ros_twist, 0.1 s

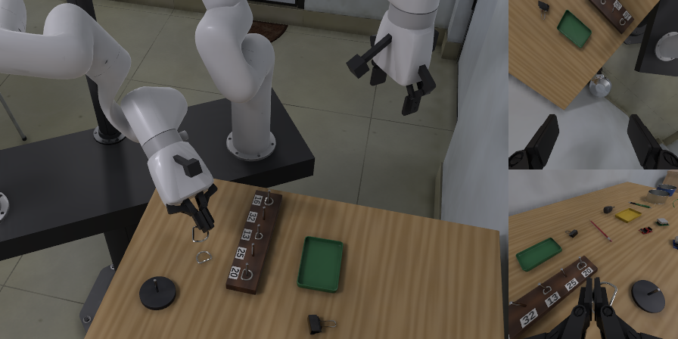R 387 114 113, 84 21 -51, 25 -97 0, 3. L 391 485 322, 4 -3 -100, -99 -11 -4, 89. Camera 1092 -41 1009, -64 24 -73, 34 94 0

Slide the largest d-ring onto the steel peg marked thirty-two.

right_twist: {linear: {x: -0.078, y: 0.200, z: -0.001}, angular: {x: 0.00, y: 0.00, z: 0.40}}
right_gripper: {position: 0.000}
left_twist: {linear: {x: 0.000, y: 0.000, z: 0.000}, angular: {x: 0.00, y: 0.00, z: 0.00}}
left_gripper: {position: 0.089}
